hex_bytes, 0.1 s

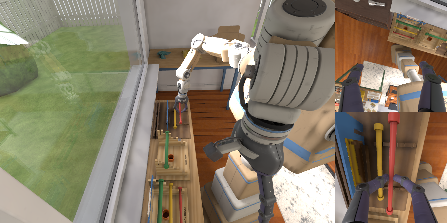R 56 847 945, -9 100 0, 100 9 -2, 6, tips 0 -12 145, 0 11 146. L 129 339 167, 0 100 0, -30 0 95, 126, tips 0 75 146, 0 -74 147. Base. Camera 1800, -3 67 75, 100 4 0

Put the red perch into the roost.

7FD7F57D3800800800FFF800800800800800800800800800800800800000800800800800800800800800800
